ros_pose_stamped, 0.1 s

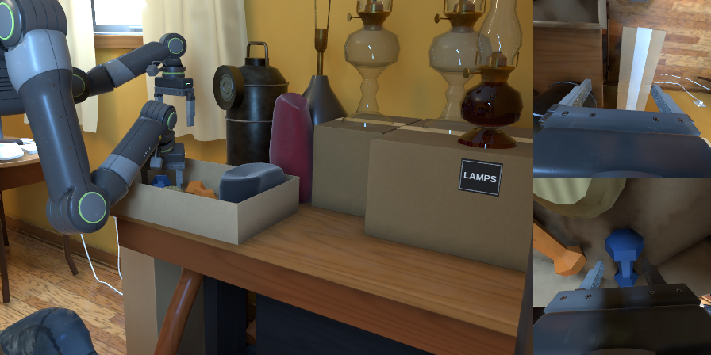R 400 -226 32, 30 30 -91, -70 71 0, 68. L 594 -82 163, 0 0 -100, 0 100 0, 110. Camera -484 -1159 396, 79 55 -26, 57 -82 1
right_pose: {position: {x: 0.3996, y: -0.2259, z: 0.0318}, orientation: {x: -0.370, y: 0.903, z: 0.082, w: 0.202}}
right_gripper: {position: 0.0681}
left_pose: {position: {x: 0.5938, y: -0.0821, z: 0.1634}, orientation: {x: 0.000, y: -1.000, z: -0.001, w: 0.001}}
left_gripper: {position: 0.1100}

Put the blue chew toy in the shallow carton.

right_pose: {position: {x: 0.3969, y: -0.2273, z: 0.0429}, orientation: {x: -0.374, y: 0.902, z: 0.084, w: 0.201}}
left_pose: {position: {x: 0.5940, y: -0.0818, z: 0.1634}, orientation: {x: 0.000, y: -1.000, z: 0.000, w: 0.001}}
